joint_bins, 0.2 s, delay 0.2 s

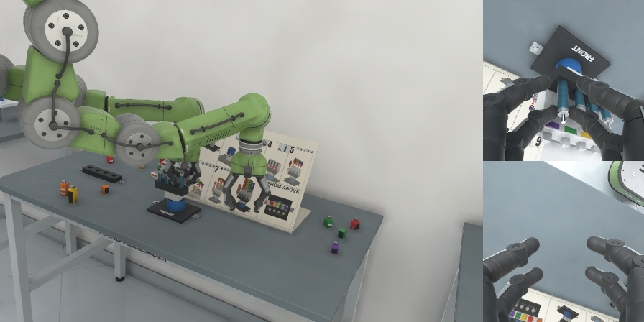R joints 28 -10 69 47 132 132 -15, 468 -405 931, 0 0 -100, -49 87 0, 48, tips 19 -32 146, 18 32 147, -18 32 147, -18 -32 146. L joints -47 28 38 23 13 -108 29, 532 -144 908, 28 25 -93, -61 79 3, 26, tips 18 21 147, 18 -21 146, -18 -12 148, -18 12 147. Torso joints 777. Base. Camera -450 -890 1442, 82 45 -35, 51 -85 9

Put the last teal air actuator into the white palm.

128 128 128 128 128 128 128 96 128 128 128 128 128 128 128 128 128 128 128 128 128 130 125 127 127 130 127 53 128 128 128 128 128 128 128 128 128 128 128 128 128 128 128 128
